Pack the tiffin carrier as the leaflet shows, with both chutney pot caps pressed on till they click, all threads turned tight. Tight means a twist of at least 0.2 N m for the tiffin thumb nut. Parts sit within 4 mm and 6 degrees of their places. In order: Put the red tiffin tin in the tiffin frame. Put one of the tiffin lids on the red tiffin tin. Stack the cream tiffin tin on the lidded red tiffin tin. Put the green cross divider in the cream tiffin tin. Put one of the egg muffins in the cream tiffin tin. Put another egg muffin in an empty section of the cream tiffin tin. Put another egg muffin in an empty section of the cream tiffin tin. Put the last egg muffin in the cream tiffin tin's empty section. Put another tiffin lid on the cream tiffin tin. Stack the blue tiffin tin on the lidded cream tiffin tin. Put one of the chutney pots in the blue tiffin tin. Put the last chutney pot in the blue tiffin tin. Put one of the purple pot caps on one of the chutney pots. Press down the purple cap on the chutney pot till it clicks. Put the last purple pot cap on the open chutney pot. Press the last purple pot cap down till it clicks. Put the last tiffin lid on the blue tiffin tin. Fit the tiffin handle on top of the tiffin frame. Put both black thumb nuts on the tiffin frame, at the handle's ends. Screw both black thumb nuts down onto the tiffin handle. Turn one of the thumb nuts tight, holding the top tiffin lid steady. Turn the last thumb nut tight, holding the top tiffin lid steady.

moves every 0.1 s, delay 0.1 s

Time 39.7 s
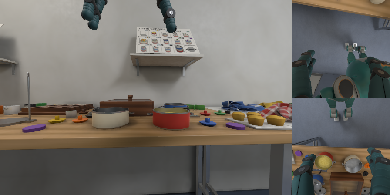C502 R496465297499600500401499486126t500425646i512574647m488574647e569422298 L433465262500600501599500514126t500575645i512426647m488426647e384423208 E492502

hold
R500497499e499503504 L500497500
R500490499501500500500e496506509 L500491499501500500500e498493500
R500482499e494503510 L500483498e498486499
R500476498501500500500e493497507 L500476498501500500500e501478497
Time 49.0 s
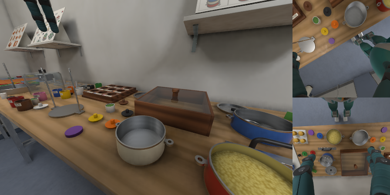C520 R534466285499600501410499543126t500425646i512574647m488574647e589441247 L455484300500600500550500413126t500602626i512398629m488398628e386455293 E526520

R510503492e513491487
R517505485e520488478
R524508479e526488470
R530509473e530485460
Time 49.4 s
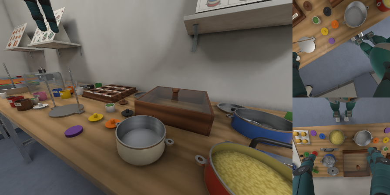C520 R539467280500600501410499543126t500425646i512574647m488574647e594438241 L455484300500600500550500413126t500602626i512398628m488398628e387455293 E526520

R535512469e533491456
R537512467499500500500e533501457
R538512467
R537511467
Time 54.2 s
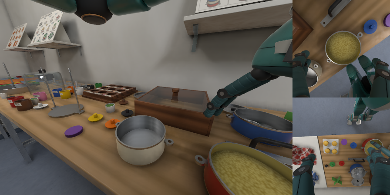C520 R590484236500600500410500543126t500425646i512574647m488574647e622445172 L545526277500600500533500406126t500585639i512416641m488416641e477471307 E526520

L502516498500501500500
L503521497
L503523498
L502523499501500500500
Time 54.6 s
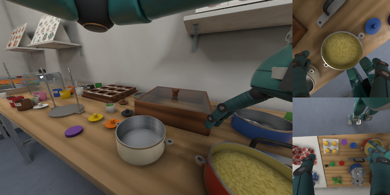C520 R590484236500600500410500543126t500425646i512574647m488574647e622445172 L546533275500600500532500405126t500585639i512416641m488416641e478475307 E526520

L501520499
L500515500
L500510500
L500507500
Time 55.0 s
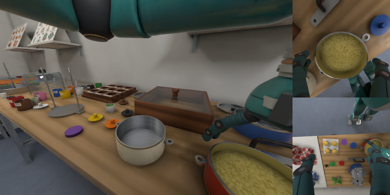C520 R590484236500600500410500543126t500425646i512574647m488574647e622445172 L546541275500600500532500405126t500585639i512416641m488416641e479479306 E526520

L500504500
hold
hold
Lt500496503i500505503m500505503
Lt500495504i500506504m500506504
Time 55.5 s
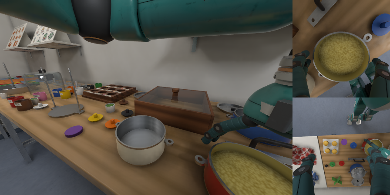C520 R590484236500600500410500543126t500425646i512574647m488574647e622445172 L547543275500600500532500405126t500585639i512417641m488417641e479480306 E526520

Lt500495503i500506503m500506503
Lt500494503i500506503m500506503
Li500506502m500506502
Lt500497502
Lt500498502i500503501m500503501
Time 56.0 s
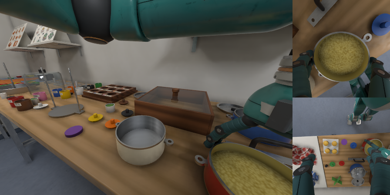C520 R590484236500600500410500543126t500425646i512574647m488574647e622445172 L546543275500600500532500405126t500578644i512425646m488425646e479480306 E526520

Lt500496501i500506500m500506500
Lt500495501
Lt500496500i500501500m500500501
Lt500491504i500506503m500507503
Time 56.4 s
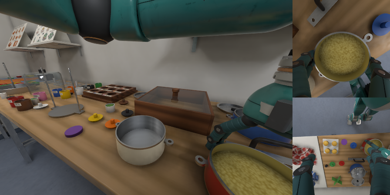C520 R590484236500600500410500543126t500425646i512574647m488574647e622445172 L546543275500600500532500405126t500574645i512430646m488430646e479480306 E526520

Lt500481506i500515505m500516505
L500499500t500473507i500523505m500524505
L500496500
L499490500
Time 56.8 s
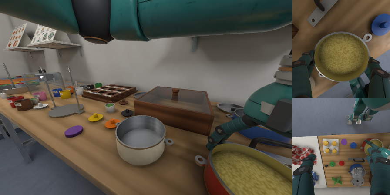C520 R590484236500600500410500543126t500425646i512574647m488574647e622445171 L547542275500600500532500405125t500572646i512431647m488430647e479480306 E526520

L497483502t500474505
L492478504
L482473510500499501500
R500500500 L472472516500498501500
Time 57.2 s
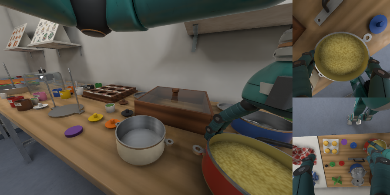C520 R590484236500600500410500543126t500425646i512574647m488574647e622445172 L544535277500600500532500405124t500572646i512431647m488430647e477477307 E526520

L465473519499498500500
L460475521499498500500
L459476522500498500500
L458476522500498501500
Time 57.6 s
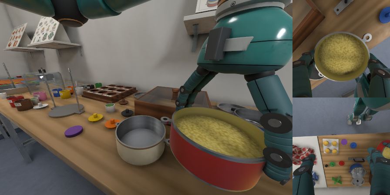C520 R590484236500600500410500543126t500425646i512574647m488574647e622445171 L528524285500600500535500406124t500571646i512431647m488430647e462471313 E526520

L458477522
L459477523500498500500
L458478523
L458478523499498501500
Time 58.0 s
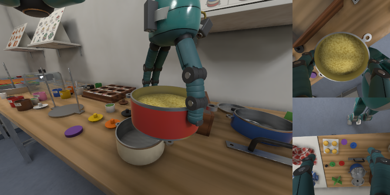C520 R590484236500600500410500543126t500425646i512574647m488574647e622445171 L510514295501600501538501407124t500571646i512431647m488430647e441465316 E526520

L458478523499498501500
L458479523
L457479522500498501500
L457479522e458486483
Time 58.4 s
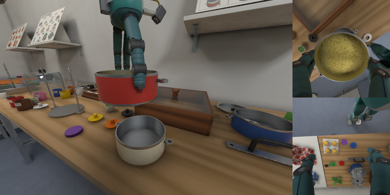C520 R590484236500600500410500543126t500425646i512574647m488574647e622445171 L491505305500600500540500408124t500571646i512431647m488430647e420461313 E526520

L458479523500498500500e460487481
L458480523e463489480
L457482523499498501500e467491480
L457480524
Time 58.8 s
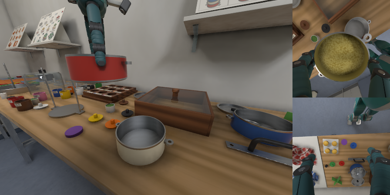C520 R590484236500600500410500543126t500425646i512574647m488574647e622445171 L472497316500600500542500409124t500571646i512431647m488430647e402456305 E526520

L457481524500498500500
L456483523
L457484524500498500500
L457486524500498501500
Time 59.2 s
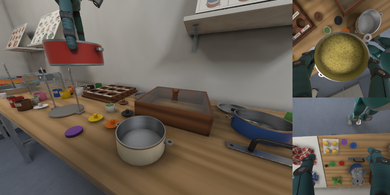C520 R590484236500600500410500543126t500425646i512574647m488574647e622445171 L453490326500600500544500410124t500571646i512431647m488430647e390452295 E526520

L456488525500498501500
L456489525500498500500
L456493526501498500500
L456497526501498501500
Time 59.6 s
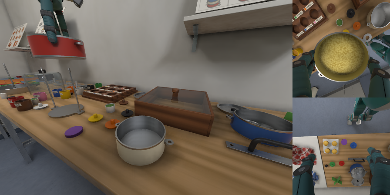C520 R590484236500600500410500543126t500425646i512574647m488574647e622445171 L434485338501600500547499412124t500571646i512431647m488430647e384451289 E526520

L457501527500498501500
L459504526500498500500
L465506523
L472505518501499501500
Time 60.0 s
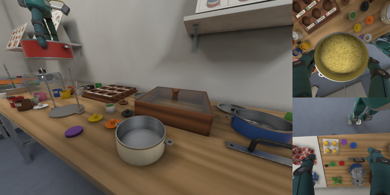C520 R590484236500600500410500543126t500425646i512574647m488574647e622445171 L415487350500600500549500413124t500571646i512431647m488430647e382451287 E526520

L481504513500499501500
L489502508500499501500
L495500504
hold
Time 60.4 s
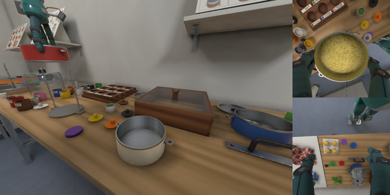C520 R590484236500600500410500543126t500425646i512574647m488574647e622445171 L407488355500600500551500414124t500571646i512431647m488430647e383453288 E526520

hold
hold
hold
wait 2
E509497
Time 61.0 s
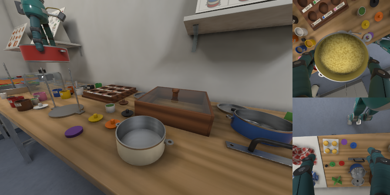C520 R590484236500600500410500543126t500425646i512574647m488574647e622445171 L407488355499600500551500414124t500571646i512431647m488430647e383453288 E526520

E531491
E559483
E575479
E568480
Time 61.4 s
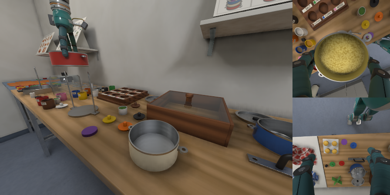C518 R590485222500600500418500557126t500425646i512574647m488574647e612446154 L428489368499600500537500407124t500571646i512431647m488430647e393454306 E534518

E544487
hold
hold
hold
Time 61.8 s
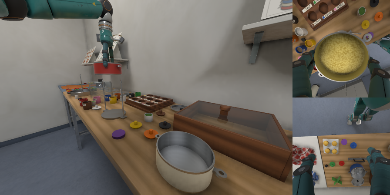C515 R587486206500600500430500571126t500425646i512574647m488574647e596447134 L456491380499600500518500402124t500571646i512431647m488430647e410455325 E546514

Li500523504
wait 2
L504500498
L507503497501501499500e499497499
L507507498
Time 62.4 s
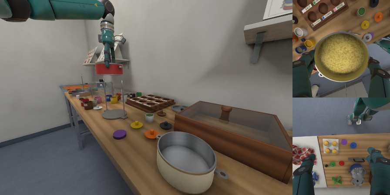C514 R587486205500600500430500572126t500425646i512574647m488574647e596447134 L458491379500600500518500402124t500572646i512431647m488430647e411455326 E546514

L503511499501501500500
L501517499
L500520499
L500518500
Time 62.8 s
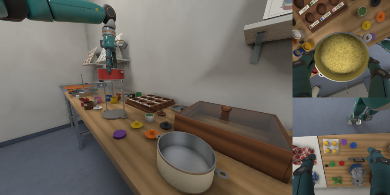C514 R587486205500600500430500572126t500425646i512574647m488574647e596447134 L459498379500600501516501401124t500572646i512431647m488430647e410455325 E546514

L500513500
L500508500
L500506499
L500505499
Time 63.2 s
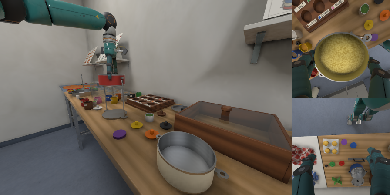C514 R587486205500600500430500572126t500425646i512574647m488574647e596447134 L459504379500600501516501401124t500572646i512431647m488430647e408456325 E546514

L500505500
L500505500
L500505500
hold
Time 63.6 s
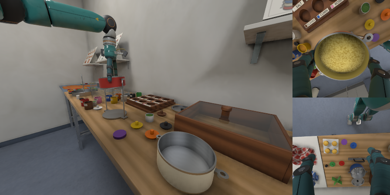C514 R587486205500600500430500572126t500425646i512574647m488574647e596447134 L459506379500600501516501401124t500572646i512431647m488431647e408457325 E546514

hold
L501500500
hold
hold
L501497500501500502500
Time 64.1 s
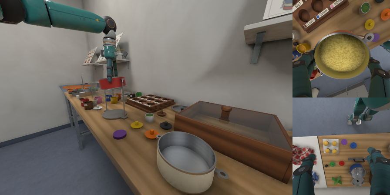C514 R587486205500600500430500572126t500425646i512574647m488574647e596447134 L459507379501600501516501401124t500572646i512431647m488431647e408457325 E546514

L501494500500500504500
L501492500500500507500
L501489500500500508500
L501484500500500506500
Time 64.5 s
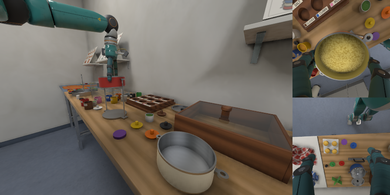C514 R587486205500600500430500572126t500425646i512574647m488574647e596447134 L459505379495600501516501401124t500572646i512431647m488431647e410457326 E546514

L500480500500499504500
L500478499
L499477500
L497481500
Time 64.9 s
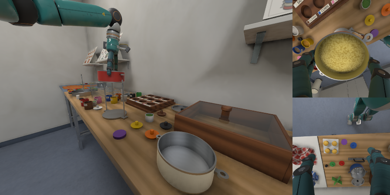C514 R587486205500600500430500572126t500425646i512574647m488574647e596447134 L459498379489599500516502401124t500572646i512431647m488431647e414457328 E546514

L495486500
L492492500
L491496501
L494499501
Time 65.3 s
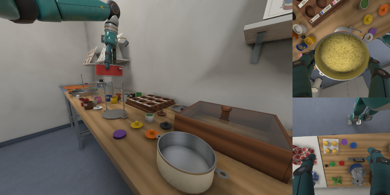C514 R587486205500600500430500572126t500425646i512574647m488574647e596447134 L457492379489599501516502401124t500572646i512431647m488431647e414455327 E546514

L498499500
hold
hold
hold
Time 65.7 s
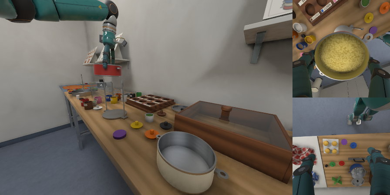C514 R587486205500600500430500572126t500425646i512574647m488574647e596447134 L455492380489599501516502401124t500572646i512431647m488431647e413455327 E546514

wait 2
L505499499500501498500
L509501499500501497500
L509504499500500497500
L507507499501500498500m500521504
L503513499
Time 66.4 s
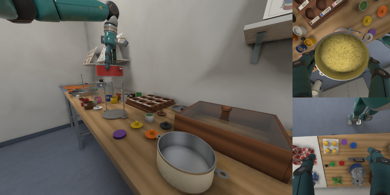C514 R587486205500600500430500572126t500425646i512574647m488574647e596447134 L458493379492600500515502401124t500572646i512431647m488431647e413456327 E546514

L501517499500500499500
L500517500
L500514500
L500510500
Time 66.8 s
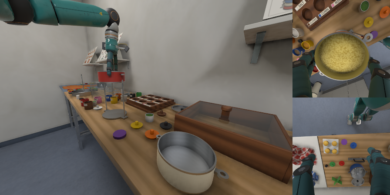C514 R587486205500600500430500572126t500425646i512574647m488574647e596447134 L459500379494600501515502401124t500572646i512431647m488431647e412457327 E546514

L500506500
L500505500
L500505500
L499505500
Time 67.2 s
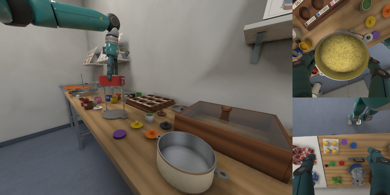C514 R587486205500600500430500572126t500425646i512574647m488574647e596447134 L459505379494600501515502401124t500572646i512432647m488431647e411458327 E546514

L500505500
L500503500
hold
hold
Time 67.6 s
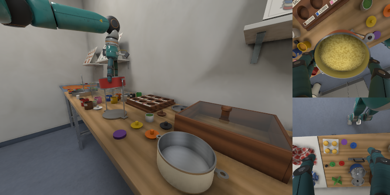C514 R587486205500600500430500572126t500425646i512574647m488574647e596447134 L459506379494600500515501401124t500572646i512432647m488431647e411458327 E546514

L501496500501500503500
L501490500500500505500
L501483500500500505500
L501478500500500504500
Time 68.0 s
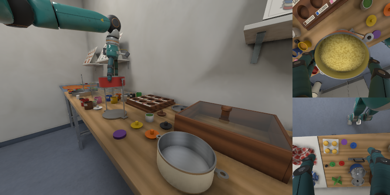C514 R587486205500600500430500572126t500425646i512574647m488574647e596447134 L459505379491600500515502401124t500572646i512432647m488431647e412458327 E546514

L500475499
L500476499
L497480500
L494485500
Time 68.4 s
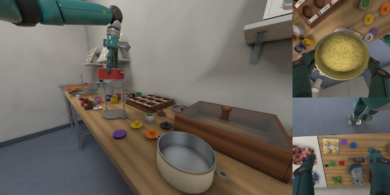C514 R587486205500600500430500572126t500425646i512574647m488574647e596447134 L459495379488599500515502401124t500572646i512432647m488431647e415457328 E546514

L492491500
L491496501
hold
L498499500
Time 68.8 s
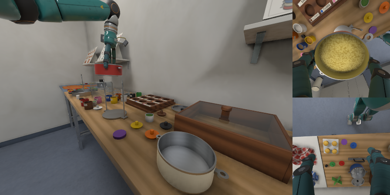C514 R587486205500600500430500572126t500425646i512574647m488574647e596447134 L456492380487599500515502401124t500572646i512432647m488431647e414456328 E546514

hold
hold
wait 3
L505499499500500499500
L509500499501500497500
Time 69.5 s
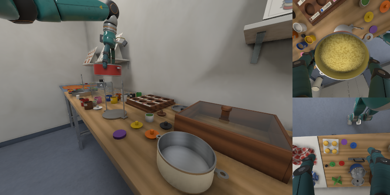C514 R587486205500600500430500572126t500425646i512574647m488574647e596447134 L455492380487599500515502401124t500572646i512432647m488431647e414456327 E546514

L509504499501500497500m500520504
L506508499500500498500
L504514499500500499500e497498498
L501518499e495501498
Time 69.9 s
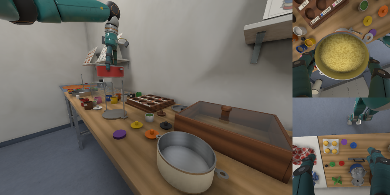C514 R587486205500600500430500572126t500425646i512574647m488574647e596447134 L459494379491600501515502401124t500572646i512432647m488431647e414456328 E546514

Re499498500 L500516500e495503498
L500515500
L500508500
L500507499
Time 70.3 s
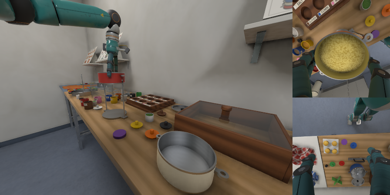C514 R587486205500600500430500572126t500425646i512574647m488574647e595446133 L459501379491600501515502401124t500572646i512432647m488431647e412457327 E546514

L501505499
L500505500
L500505500
L500505500
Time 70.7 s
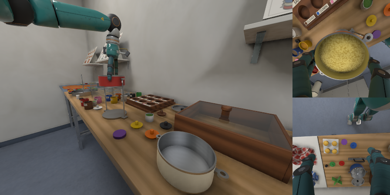C514 R587486205500600500430500572126t500425646i512574647m488574647e595446133 L459505379491600501515502401124t500572646i512432647m488431647e412457327 E546514

hold
hold
hold
L500495500501500502500
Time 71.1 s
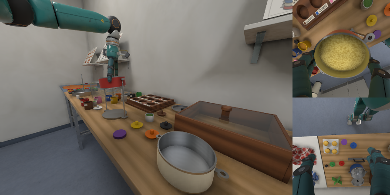C514 R587486205500600500430500572126t500425646i512574647m488574647e596446134 L459506379492600500515502401124t500572646i512431647m488431647e412458327 E546514

L501489500501500503500
L501482500500500503500
L500477500500500502500
L500475499
